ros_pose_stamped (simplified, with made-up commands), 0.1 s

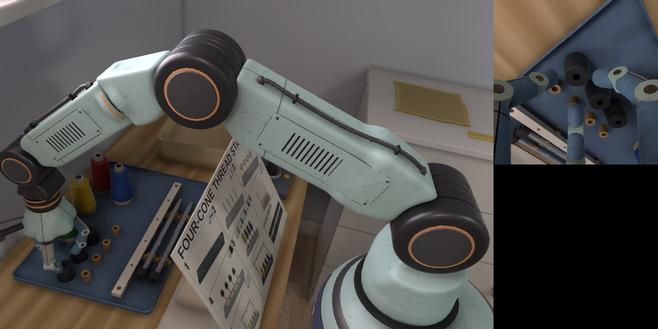R 615 32 74, -1 0 -100, 39 -92 0, 40, tips 0 -28 147, 24 14 147, -24 14 147. Base. Camera 185 462 751, 13 -78 -61, -96 -24 10
pose: {position: {x: 0.6154, y: 0.0321, z: 0.0735}, orientation: {x: 0.980, y: 0.200, z: -0.003, w: 0.002}}
gripper: {position: 0.0400}
thumb: {thumb_x: 0.0000, thumb_y: -0.0283, thumb_z: 0.1469}
index: {index_x: 0.0243, index_y: 0.0137, index_z: 0.1468}
middle: {middle_x: -0.0241, middle_y: 0.0140, middle_z: 0.1466}
base: {forward: 0.0000, left: 0.0000, turn_left: 0.000}

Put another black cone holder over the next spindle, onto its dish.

pose: {position: {x: 0.6153, y: 0.0321, z: 0.0629}, orientation: {x: 0.980, y: 0.200, z: -0.003, w: 0.002}}
gripper: {position: 0.0402}
thumb: {thumb_x: 0.0000, thumb_y: -0.0284, thumb_z: 0.1470}
index: {index_x: 0.0246, index_y: 0.0138, index_z: 0.1469}
middle: {middle_x: -0.0242, middle_y: 0.0135, middle_z: 0.1470}
base: {forward: 0.0000, left: 0.0001, turn_left: 0.000}
